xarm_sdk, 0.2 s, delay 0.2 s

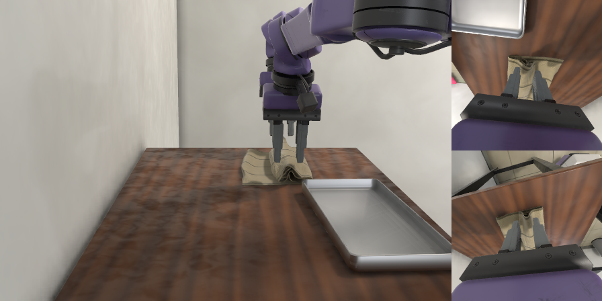R 485 -156 52, -5 24 -97, -98 -18 0, 28. L 447 64 53, 5 -24 -97, 98 18 1, 28. Base. Camera 352 1038 280, 20 -95 -22, -98 -21 0
right.set_servo_cartesian([485.0, -156.4, 52.3, 179.9, 14.0, -79.6])
right.set_gripper_position(249)
left.set_servo_cartesian([447.4, 64.2, 53.3, 179.6, 14.0, 100.6])
left.set_gripper_position(257)
base.move(0.0, 0.0, 0.0)

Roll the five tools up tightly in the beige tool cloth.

right.set_servo_cartesian([548.1, -110.9, 69.9, 179.9, 14.5, -79.6])
right.set_gripper_position(376)
left.set_servo_cartesian([521.5, 44.7, 70.8, 179.9, 14.8, 100.6])
left.set_gripper_position(377)
